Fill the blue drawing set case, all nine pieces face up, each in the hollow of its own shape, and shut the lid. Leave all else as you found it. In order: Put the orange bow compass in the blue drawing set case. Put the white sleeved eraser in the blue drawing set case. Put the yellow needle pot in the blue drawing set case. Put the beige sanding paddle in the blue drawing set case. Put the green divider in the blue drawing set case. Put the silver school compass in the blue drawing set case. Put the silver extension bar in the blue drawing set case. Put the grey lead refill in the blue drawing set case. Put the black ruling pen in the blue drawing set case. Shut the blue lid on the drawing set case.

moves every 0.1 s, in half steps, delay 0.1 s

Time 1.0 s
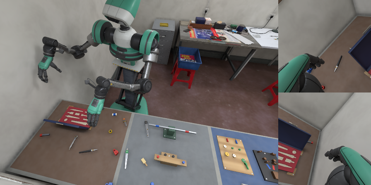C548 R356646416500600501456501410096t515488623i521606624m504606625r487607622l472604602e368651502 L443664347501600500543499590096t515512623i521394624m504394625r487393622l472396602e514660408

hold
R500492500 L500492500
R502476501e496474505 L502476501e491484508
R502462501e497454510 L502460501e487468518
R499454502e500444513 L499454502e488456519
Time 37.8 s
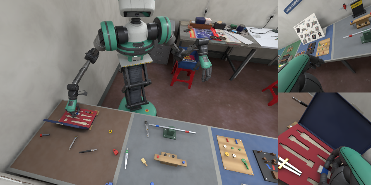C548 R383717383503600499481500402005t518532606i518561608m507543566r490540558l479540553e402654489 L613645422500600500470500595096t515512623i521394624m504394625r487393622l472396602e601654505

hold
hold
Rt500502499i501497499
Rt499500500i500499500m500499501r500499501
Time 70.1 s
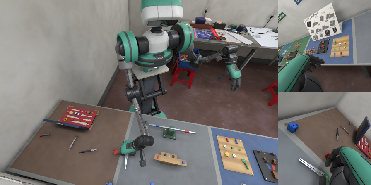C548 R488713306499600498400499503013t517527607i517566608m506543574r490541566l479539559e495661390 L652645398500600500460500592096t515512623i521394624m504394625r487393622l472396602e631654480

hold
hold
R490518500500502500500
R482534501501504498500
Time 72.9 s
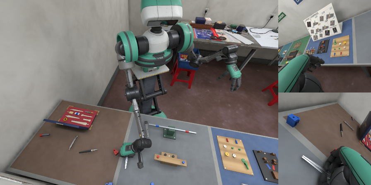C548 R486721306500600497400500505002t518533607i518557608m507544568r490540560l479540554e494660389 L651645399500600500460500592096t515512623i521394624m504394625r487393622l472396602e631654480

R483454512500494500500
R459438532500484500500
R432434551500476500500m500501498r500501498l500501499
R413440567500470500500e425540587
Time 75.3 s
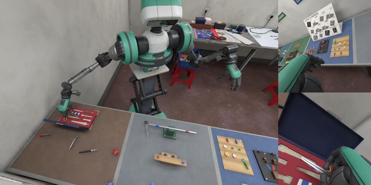C548 R374708377503600499468500405003t518533607i519557608m507545563r490543556l478542551e434644462 L651645399500600500460500592096t515512623i521394624m504394625r487393622l472396602e631654480

hold
hold
R502500501
R502502501500498500500
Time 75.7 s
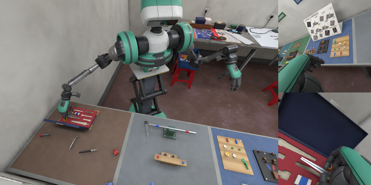C548 R373712377502600499469500405003t518533607i519557608m507545563r490543556l478542551e434645460 L651645399500600500460500592096t515512623i521394624m504394625r487393622l472396602e631654480

R502506497500490500500
R502514494501484498500
R502520494501486498500
R502524497500492500500
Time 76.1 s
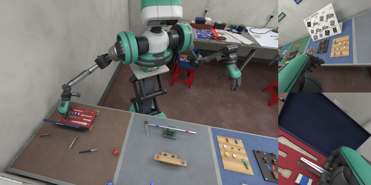C548 R373713377503600499475500403003t518533607i519557608m507545563r490543556l478542551e433646459 L651645399500600500460500592096t515512623i521394624m504394625r487393622l472396602e631654480

R501516498
hold
hold
R500500500500498500500
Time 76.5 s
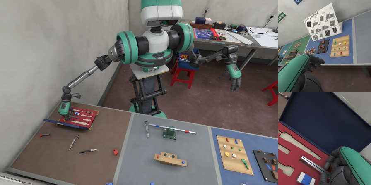C548 R373717376503600499478500402003t518533607i519557608m507545563r490543556l478542551e433647457 L651645399500600500460500592096t515512623i521394624m504394625r487393622l472396602e631654480

R498502499500494500500
R498504499
R500506500
hold
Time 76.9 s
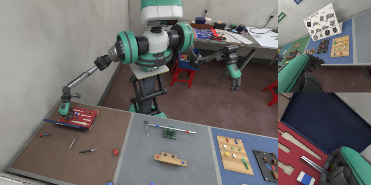C548 R373717376503600499481500402003t518533607i519557608m507545563r490543556l478542551e433647456 L651645399500600500460500592096t515512623i521394624m504394625r487393622l472396602e631654480

R500504500
hold
hold
hold
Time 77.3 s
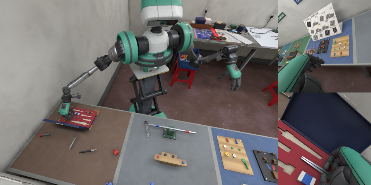C548 R373718376503600499481500402003t518533607i519557608m507545563r490543556l478542551e433647456 L652645399500600500460500592096t515512623i521394624m504394625r487393622l472396602e631654480

Rt500506497i501494497
Rt499500500i500499500
Rt500499500i500501500
Rt500498500i500502500
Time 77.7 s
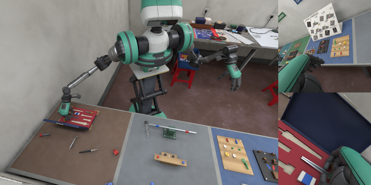C548 R373718376503600499481500402003t518533607i518557608m507545563r490543556l478542551e433647456 L652645399500600500460500592096t515512623i521394624m504394625r487393622l472396602e631654480

Rt500497501i500503500
Rt500496502i500503500
Rt500494501i500504500
Rt500494500
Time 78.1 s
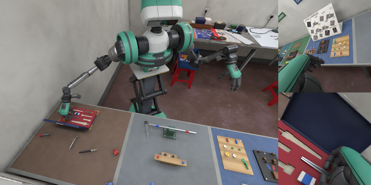C548 R373718376503600499481500402006t518532607i518560608m507545563r490543556l478542551e433647456 L652645399500600500460500592096t515512623i521394624m504394625r487393622l472396602e631654480

Rt499494500
hold
hold
Rt498498500
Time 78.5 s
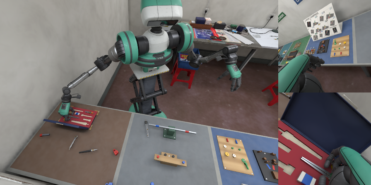C548 R373718376503600500481500402013t519526606i518563608m507545563r490543556l478542551e433647456 L652645399500600500460500592096t515512623i521394624m504394625r487393622l472396602e631654480

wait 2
R506478499500498500500
R520454497500494500500t498499501
R549438492500484503500t500503500i499501500m500499504r500498502l500499501
R581436488499476504500t500500501i499506499m500499506r500498506l501498505
